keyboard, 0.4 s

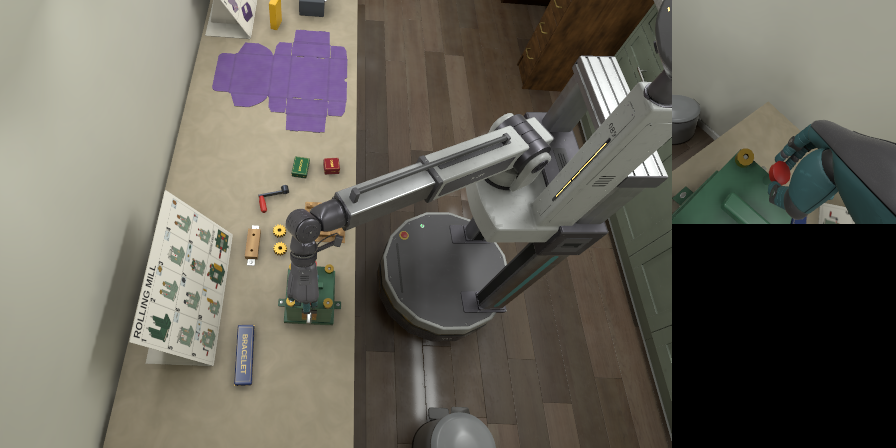R 4 1163 392, 0 100 0, 5 0 -100, 24, tips 15 28 122, 24 67 123, 6 67 122, -8 31 76, -17 31 67. Base. Camera 1370, 6 88 47, 100 -6 0

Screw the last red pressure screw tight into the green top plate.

> d1 f1 e46 x15 thumb 1 2 -1 index 0 -3 -1 middle 0 -2 0 ring 0 -1 -5 little 1 -1 -5
